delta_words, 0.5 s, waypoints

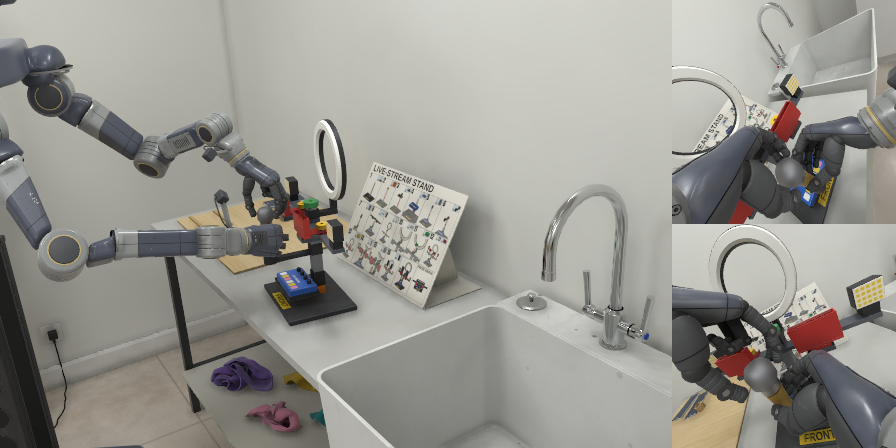R -216 625 1590, -7 42 90, 100 0 8, 18, tips 14 29 124, 21 61 126, 4 62 125, -13 57 122, -27 58 109. L -217 565 1595, -1 100 0, -96 -1 26, 46, tips 16 -16 124, 24 -77 125, 6 -77 125, -10 -39 63, -21 -39 57. Base. Camera 828, -3 36 93, 100 8 0

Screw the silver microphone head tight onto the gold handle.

R right 0 tipaway 0 close 15t501533486i499479492m500491496r501493498l500501500 L right 2 tipaway 1 ccw 63 close 6t499496500i500504500m500503500r500500503l500500503 B500500500
